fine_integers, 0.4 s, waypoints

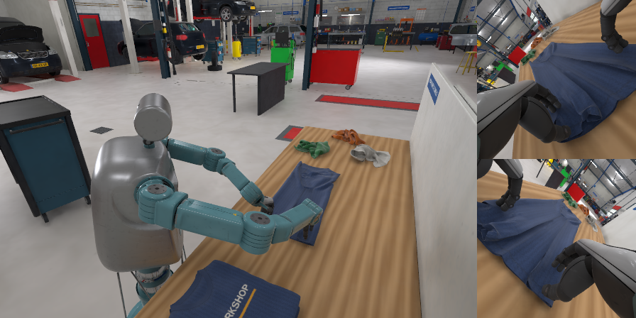R 644 -207 837, 2 2 -100, 70 72 3, 40, tips 15 19 124, 21 74 125, 4 74 126. L 525 -57 837, 2 2 -100, -79 -61 -3, 40, tips 15 -19 124, 21 -75 126, 4 -74 125. Base. Camera 104 -927 1623, 29 84 -45, 94 -34 -3
64357,-20699,83715,11796,28990,366,4000,1535,1925,12417,2086,7404,12543,375,7445,12552,52539,-5698,83670,-27972,13792,-183,4024,1479,-1931,12408,2081,-7462,12565,431,-7448,12541,0,0,0

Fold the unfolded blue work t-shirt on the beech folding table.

64593,-20479,82011,11914,28956,338,4008,1545,1904,12418,2082,7410,12541,378,7451,12548,52644,-5649,81917,-27924,13866,-209,4032,1490,-1911,12409,2078,-7469,12562,434,-7454,12537,-7,-45,9
